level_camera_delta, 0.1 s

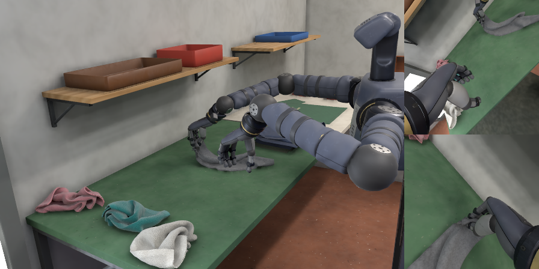R -58 568 1531, -13 99 4, -96 -13 26, 0, tips 14 39 124, 22 52 126, 5 50 126, -13 47 121, -28 49 109. L 89 454 1046, 0 100 0, 64 0 -77, 52, tips 15 -13 124, 21 -80 125, 4 -80 125, -13 -81 122, -27 -83 109. Base. Camera 647, -2 32 95, 100 5 0

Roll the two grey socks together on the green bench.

R481512504500500501500t507541474i495472485m500486491r500500500l500500500 L500500500500500500501t500500500i500500500m500501500r500500500l500500500
